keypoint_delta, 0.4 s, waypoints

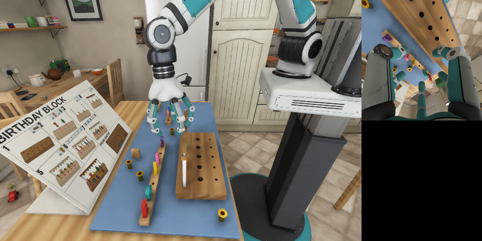R -35 281 448, 8 99 -11, -11 -10 -99, 89, tips 0 -57 147, 47 -15 147, 30 41 147, -29 40 147, -47 -15 147. Base. Camera 473, -1 51 86, 100 2 0

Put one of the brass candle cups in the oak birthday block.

R472517497462502444554493528t500516500i482506500m489484500r511484500l518506500
